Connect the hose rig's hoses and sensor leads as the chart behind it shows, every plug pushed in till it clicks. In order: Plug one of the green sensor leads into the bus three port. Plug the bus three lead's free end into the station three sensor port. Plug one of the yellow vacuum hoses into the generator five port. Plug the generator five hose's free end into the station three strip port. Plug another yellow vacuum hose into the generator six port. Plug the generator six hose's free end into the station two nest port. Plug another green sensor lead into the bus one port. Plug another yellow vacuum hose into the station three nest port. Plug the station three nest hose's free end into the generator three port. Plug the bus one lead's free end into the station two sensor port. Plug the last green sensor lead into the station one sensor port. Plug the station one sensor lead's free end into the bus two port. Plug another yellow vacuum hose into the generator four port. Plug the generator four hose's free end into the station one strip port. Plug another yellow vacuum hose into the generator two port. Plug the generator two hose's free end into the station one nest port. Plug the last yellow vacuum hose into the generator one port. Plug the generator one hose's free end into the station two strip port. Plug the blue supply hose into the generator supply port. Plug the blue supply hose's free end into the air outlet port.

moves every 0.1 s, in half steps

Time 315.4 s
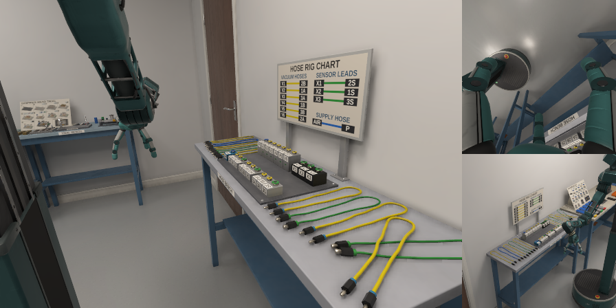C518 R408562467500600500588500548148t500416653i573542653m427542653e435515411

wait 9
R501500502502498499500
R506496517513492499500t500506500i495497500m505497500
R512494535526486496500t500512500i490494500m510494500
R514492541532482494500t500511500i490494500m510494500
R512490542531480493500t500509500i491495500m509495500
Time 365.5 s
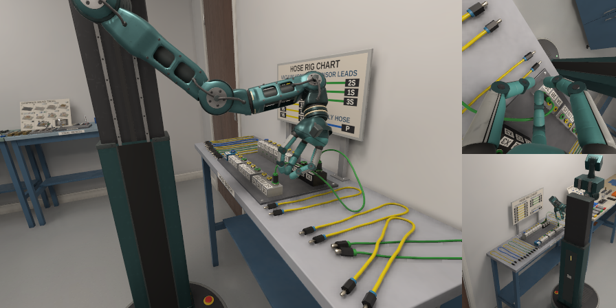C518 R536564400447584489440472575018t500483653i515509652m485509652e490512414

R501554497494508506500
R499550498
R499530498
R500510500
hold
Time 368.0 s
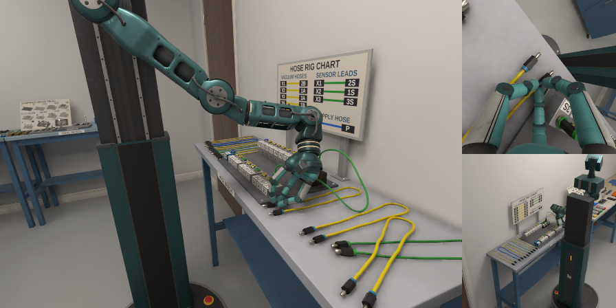C518 R529585398444583495450472582007t500490651i512507651m490506651e490511412

R497486502500500500500m506497497
R498476501i495497498
R498466501
R497460499
R499454498
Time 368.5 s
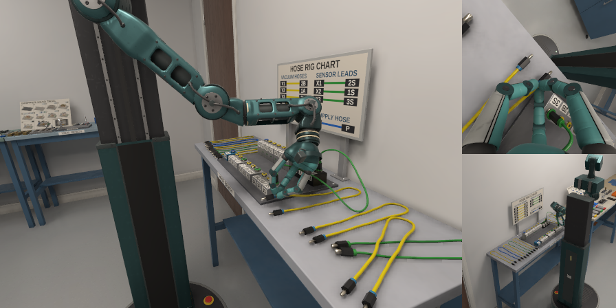C518 R529578399445583494450472582003t500490651i507504649m490506651e487515412

R500462500
R500482500
hold
hold
R520476513
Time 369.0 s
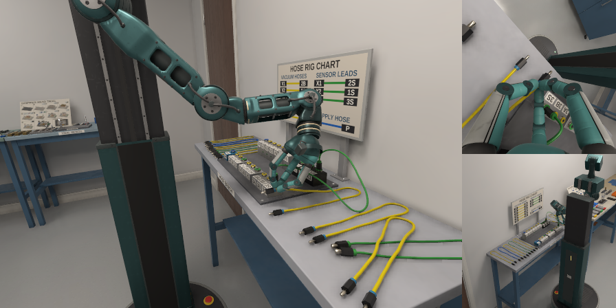C518 R529573399444583494450472582003t500490651i507504649m490506651e486515412

R539452528
R548440536502500496500
R546440535502498492500
R543442532505496485500
R541444531506494480500
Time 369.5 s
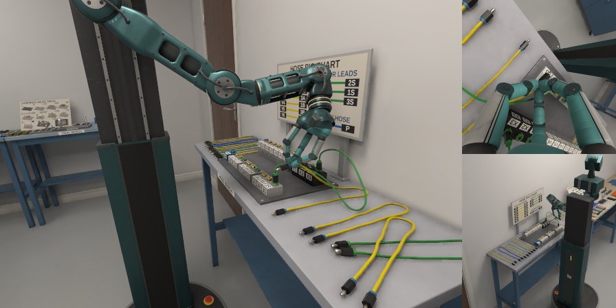C518 R542557407451587496447474581003t500490651i507504649m490506651e494506416

R541442531509494473500
R542440533509492469500
R542442533509492466500
R540444534509492466500
R537450536510492468500
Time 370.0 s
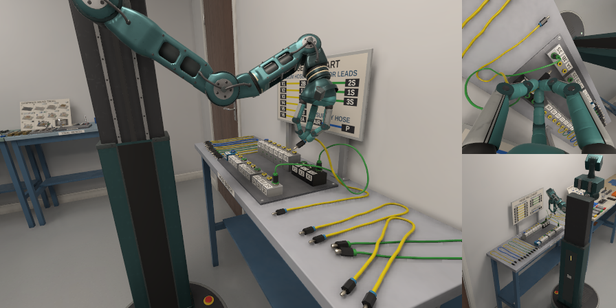C518 R553542417479598500435486574003t500490651i507504649m490506651e493507419

R530454540510492468500
R521462548509492466500
R512470556509492466500
R501480563509492466500
R494486565510492468500
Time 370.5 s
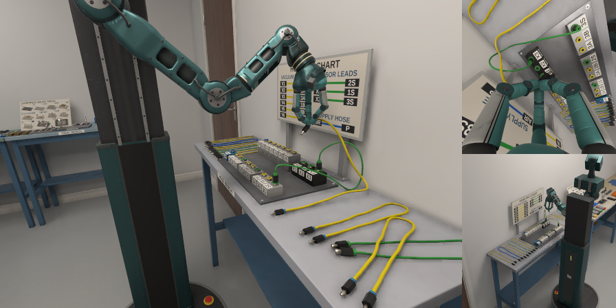C518 R558534431510599509427502569003t500490651i507504649m490506651e487512424

R489494566510490468500
R486498565511490465500
R483502567511492465500
R481502568510492468500
R482502573510492468500
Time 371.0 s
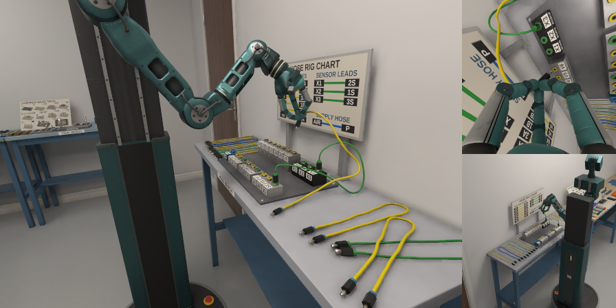C518 R555533450539590520425519563003t500490651i507504649m490506652e473523428

R483504574509492466500
R482510577509492466500
R483518574510492468500
R484534562508492471500
R488550545507494477500
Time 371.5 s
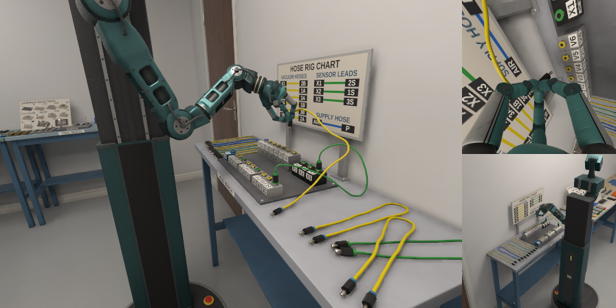C518 R551538469561574529428535560003t500490651i507504649m490506651e457531429

R494560525507496484500
R498564508504496491500
R500560500
R499548498
R499526498
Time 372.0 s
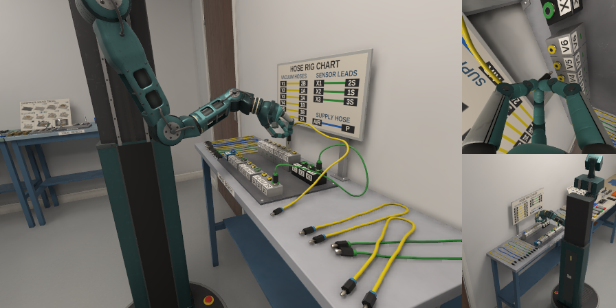C518 R551553471565569532429538560003t500490651i507504649m490506651e449534425

hold
hold
hold
R500508500500502496500
R500516500500504493500
R497516499500504496500
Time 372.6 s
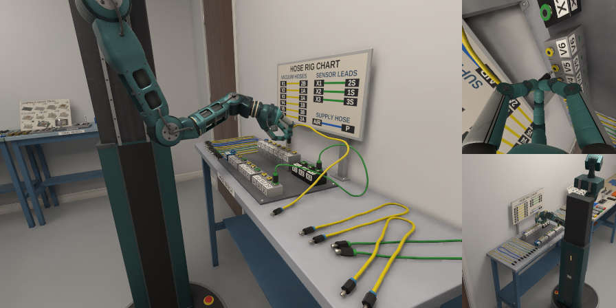C518 R551555471567567531431540561003t500490651i507504649m490506651e448535424

R500510500
R500508500
R500508500
R500508500
R500508500
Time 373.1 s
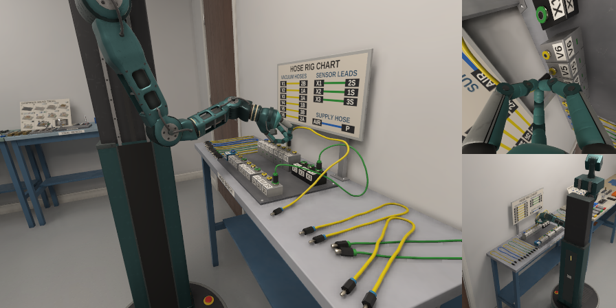C518 R551557471568567530432541561003t500490651i507504649m490506651e448535424

R500510500
R497514499
R497518499
R499520498
R500522500
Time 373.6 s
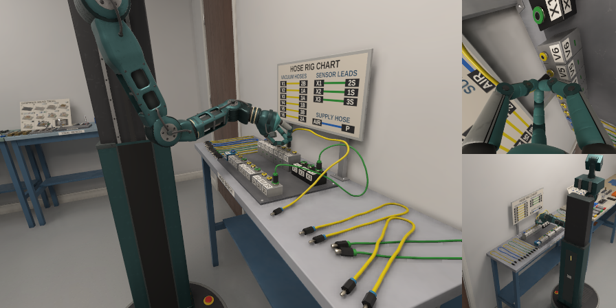C518 R551559470568567531432541561003t500490651i507504649m490506651e447535424

R502518499
hold
hold
R500516500
hold
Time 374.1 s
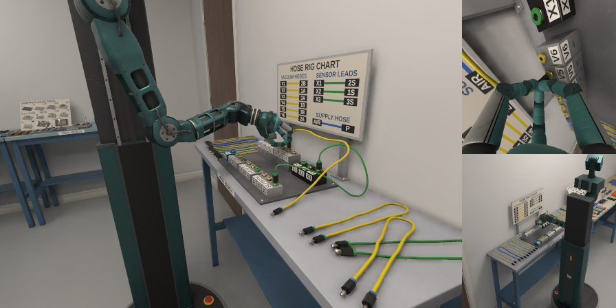C518 R551560470568566531433541561002t500490651i506504648m490506651e447535424

hold
hold
R502506499
R502498499498500504500
R504496500492500514500t500501499i502501501m503498498
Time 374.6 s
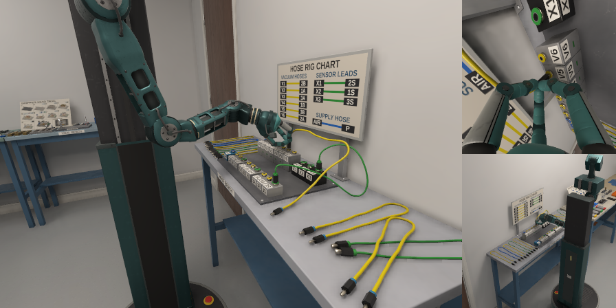C518 R551560470567568530432540561002t500490651i507504649m490506651e447535424

R504494500486500527500t500498500i504503502m499500500
R504494502483498534500t500495501i506504503m497502501
R505494504483498534500t500495501i505503503m497502501
R508492505483498534500t500496501
R510492505483498534500
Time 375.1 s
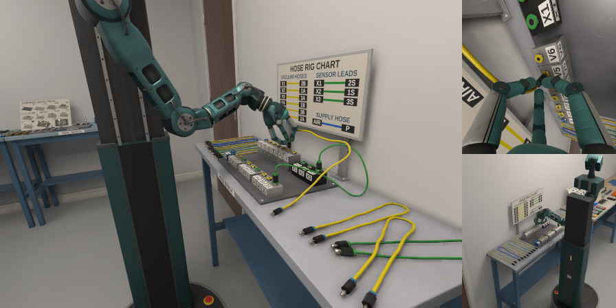C518 R552559471543588519421526555013t500484652i513507652m487507652e459529431

R510492505485498533500t500500501
R510492505485500533500t500501500
R509492506483500534500
R508492505483498534500t500504499i498499500m502499500
R507494503485498533500t500504498i496497498m504498498
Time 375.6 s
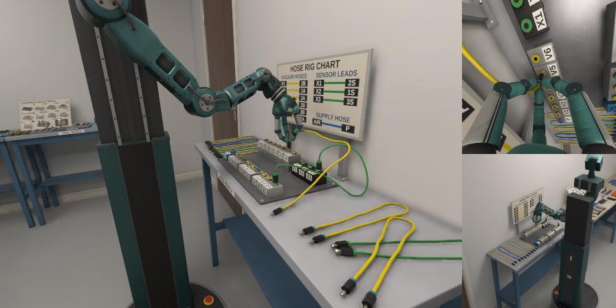C518 R553557472513599506415508552011t500487652i512507652m488507652e475517441

R507496503486500530500t500515493i482490489m517490490
R504496502491500520500t500502500i498499500m502499500
R500498500t500510495i490494494m512493493
R499500498t500521487i477487482m525486481
R497502499t500526483i472484476m530483475
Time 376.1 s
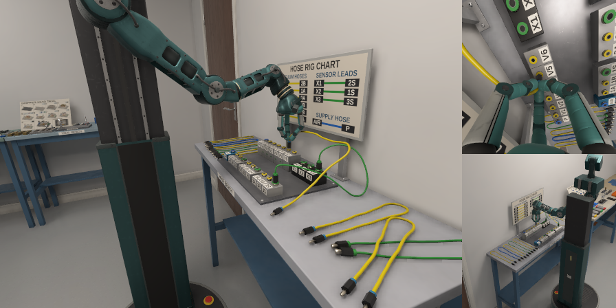C518 R553557472502600501414501551001t500490651i506503650m492505650e482508445

R500504500t500523486i476486480m526485479
R500508500t500521487i478487482m523487481
R500514500t500519489i480488485m521488484
R497520499t500518490i481489486m520489486
R496526498t500517490m519489486
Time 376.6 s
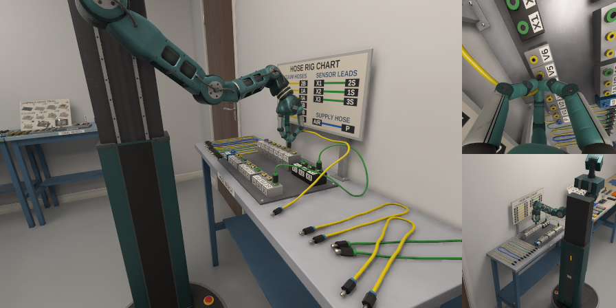C518 R553558472503600501414502551000t500490651i506503649m493504650e482508445

R496534498i482490488m518490487
R495536496t500516491i483490488
R495538496
R495530496
Rt500517490i482490487m518489487
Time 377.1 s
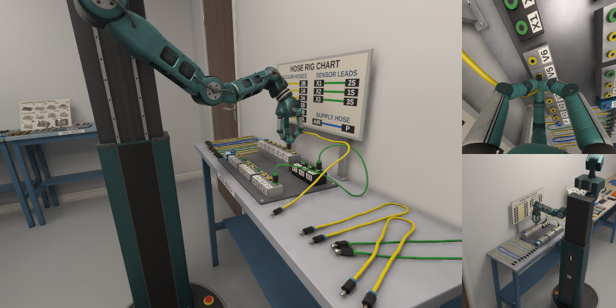C518 R553560472504600502414502551000t500490651i506503649m493504650e482509444

R495530496i481489486m519489486
Rt500518490
Rm520489486
Rt500519489i480488485m521488485
R495528496
R499514498
R503498501t500518489m520488485
R503494501t500513493i486492491m514492490
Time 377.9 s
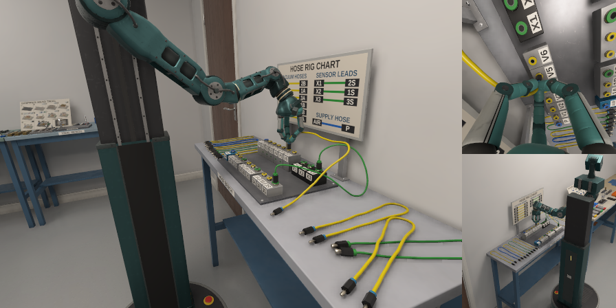C518 R553559472502600501414501551000t500490651i506503649m493504650e482509444

R500492500t500502498i499499499m502499498
R493484497t500494501i508505503m493504502
R487472494t500493501i510506503m492505502
R482458490501500494500t500494501m493504502
R475450487505500492500t500496501i504502501m497502501
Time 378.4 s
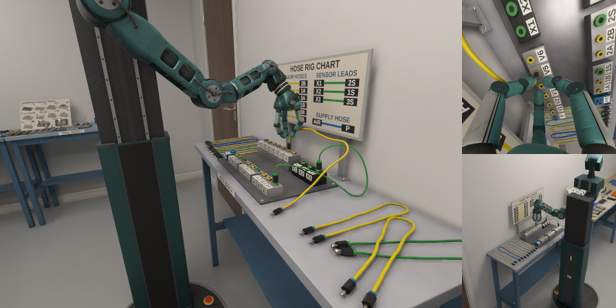C518 R551552470504600502414503551019t500482653i515509653m485509652e480511444

R474440485507500489500t500499500
R472430485509500485500t500501500
R471426483510500482500
R472430485509500485500
R482456490505500492500
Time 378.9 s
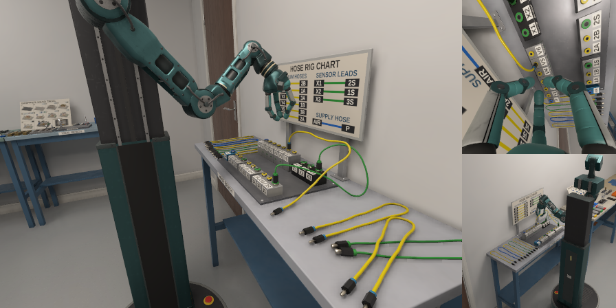C518 R544534467519598511415511552019t500482653i515509653m484509653e474518440

R495484496
hold
hold
hold
hold
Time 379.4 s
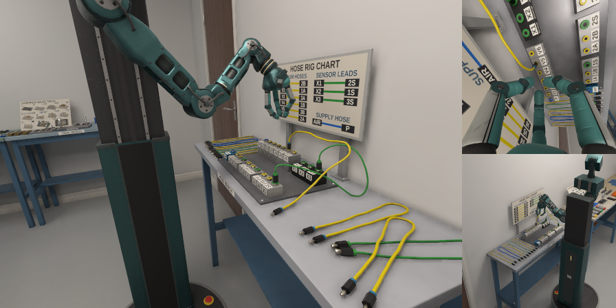C518 R544533467518598510415510552019t500482653i515509653m484509653e474518440

R498498471498502504500
R496498441496504509500
R497500419495506515500
R498502409493506519500
R496500403491506520500
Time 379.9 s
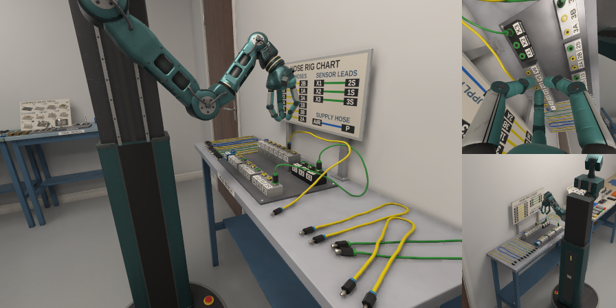C518 R543533448507600505417503555019t500482653i515509653m484509653e477518434

R494500400488506519500
R493500398485504514500
R493500398485502510500
R493506398483502511500
R494514400483506518500
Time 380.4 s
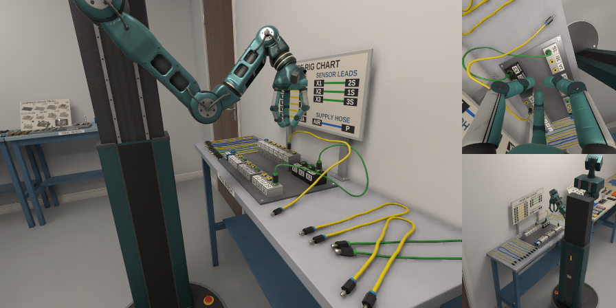C518 R540534421494600492418500558019t500482653i515509653m484509653e480519424

R497526408486508523500
R500534417489510528500
R501540433491512531500
R500540448494514532500
R501544460497514530500
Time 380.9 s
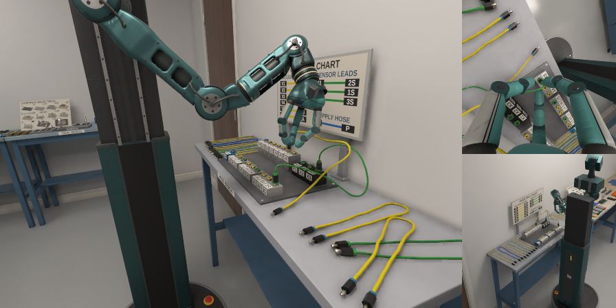C518 R539544402466593487428483567019t500482653i515509653m484509653e486515416

R501552464498514527500
R500570462494510525500
R499584461492508521500
R497584464493506516500
R497578473496504509500
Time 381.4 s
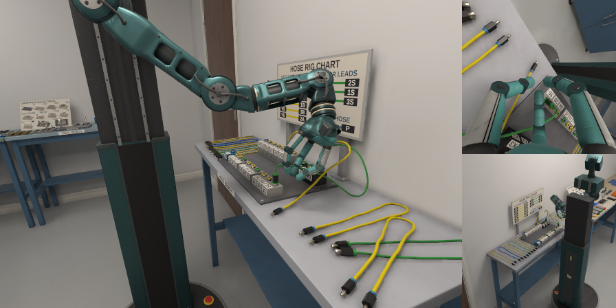C518 R538563392446583487438472574019t500482653i515509653m484509653e492509411

R499568484
R500554493
R499530498
R500510500499500498500
hold
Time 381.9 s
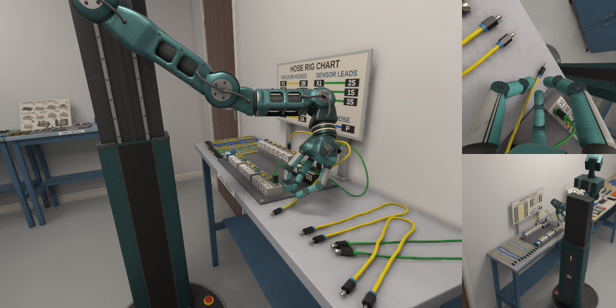C518 R538572391446583487439472574019t500482653i515509653m484509653e494507410

hold
R489516505499492503500
R476532508497486507500
R470538509498484508500
R472538508498484508500
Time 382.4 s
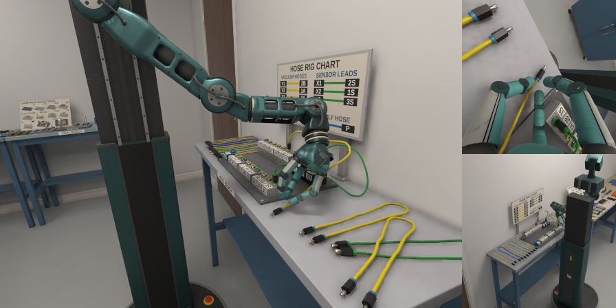C518 R534579392444580480434470568019t500482653i515509653m484509653e491510412

R478540507499488506500
R484540505499494503500
R494532501
R498524501
R497522502500500500500t500502501i496497500m503498501
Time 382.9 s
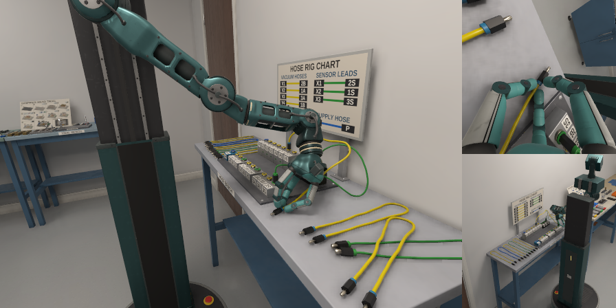C518 R531585392443579477431470566013t500487650i515509653m487507651e491510413

Rm501499502
R496518500t500500503i495497500m501500502
Rt500499502i498499499m498501501
Rt500502499i490494495m505497498
Rt500503499m506497498
R493514500
